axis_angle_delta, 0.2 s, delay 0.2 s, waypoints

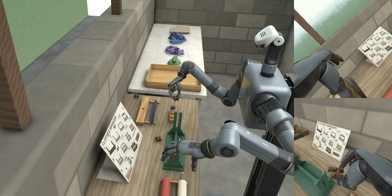R 494 -293 275, -19 47 -86, 97 22 -10, 11, tips 16 27 123, 25 63 125, 6 45 63, -14 43 56. L 432 499 473, 28 -6 -96, -93 24 -29, 96, tips 17 13 122, 29 -106 123, 6 -107 125, -18 -107 121. Base. Camera 455 1258 1225, 12 -84 -53, -99 -16 2

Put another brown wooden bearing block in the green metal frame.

right position: -0.3 5.6 0.4; rotation: 0.01 0.01 1.00 17.8; gripper: 0.0; thumb: 0.3 1.7 -0.4; index: -0.1 -1.7 -0.6; middle: 0.0 0.0 0.1; ring: 0.0 -0.1 0.1
left position: 0.0 0.0 0.0; rotation: 0.44 -0.89 -0.13 0.3; thumb: 0.0 0.0 0.0; index: 0.0 0.0 0.0; middle: 0.0 0.0 0.0
